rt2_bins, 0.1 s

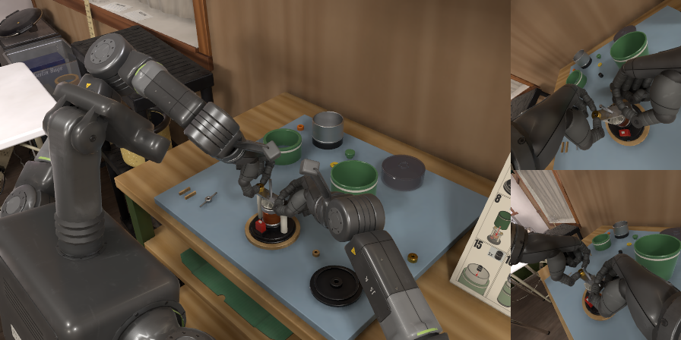R 433 -19 105, -37 73 -57, 89 46 1, 0, tips 19 40 105, 19 53 105, 6 43 69, -10 41 61, -21 40 55. L 437 34 108, 0 -1 -100, -95 -30 0, 5, tips 18 -33 106, 18 -62 107, 6 -44 67, -10 -41 59, -21 -40 54. Base. Camera -84 -587 745, 52 62 -59, 74 -67 -6

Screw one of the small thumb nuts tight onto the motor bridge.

0 128 128 128 128 128 128 254 128 128 128 128 128 128 128 128 128 128 128 128 128 128 128 128 128 128 128 128 128 255 129 124 126 129 131 126 128 128 128 128 128 128 128 127 127 128 128 128
